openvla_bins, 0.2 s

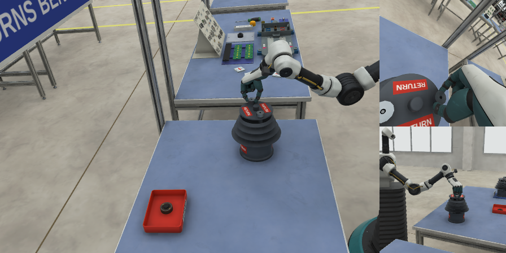R 244 -108 1364, 12 83 55, -87 -18 46, 11, tips 16 29 124, 16 65 125, 6 45 63, -10 42 56, -22 42 51. Base. Camera 923, -12 -82 -56

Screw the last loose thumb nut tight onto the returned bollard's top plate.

128 128 128 137 188 169 0 128 128 128 128 128 128 128 128 128 128 128 128 128 128 128 128 128 128
